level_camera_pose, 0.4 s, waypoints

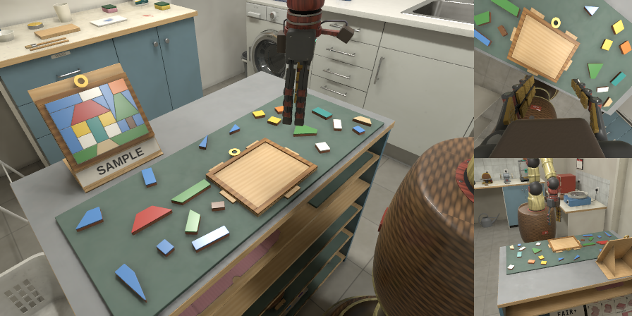R 122 347 602, 1 100 1, 27 -1 96, 85. Camera 545, -2 63 77, 100 4 0
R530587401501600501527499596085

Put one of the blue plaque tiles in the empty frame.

R508602376499600500490500599032
